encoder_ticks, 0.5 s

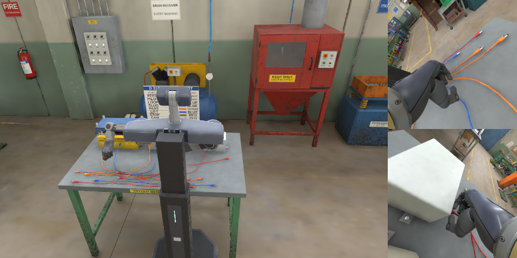R joints -66 62 86 77 -98 -81 86, 481 -146 46, 3 0 -100, -3 -100 0, 8, tips 17 30 106, 18 64 107, 6 43 71, -10 41 61, -21 39 56. L joints 14 70 86 69 -107 -90 99, 264 581 77, 0 3 -100, 100 1 0, 9, tips 17 -30 106, 17 -65 108, 6 -43 74, -10 -40 66, -21 -39 59. Torso joints 640. Base. Camera -1208 -265 1232, 85 11 -51, 11 -99 -3
1296,2752,3026,2925,928,1125,3025,8,17,30,106,18,64,107,6,43,71,-10,41,61,-21,39,56,2209,2848,3030,2836,831,1024,3170,9,17,-30,106,17,-65,108,6,-43,74,-10,-40,66,-21,-39,59,640,0,0,2048

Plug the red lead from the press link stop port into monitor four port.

1289,2774,3036,3062,910,1085,2983,9,17,30,106,18,63,108,6,44,73,-10,41,65,-21,39,59,2208,2849,3030,2837,830,1023,3170,9,17,-30,106,18,-65,108,6,-43,75,-10,-40,66,-21,-39,59,639,0,0,2048
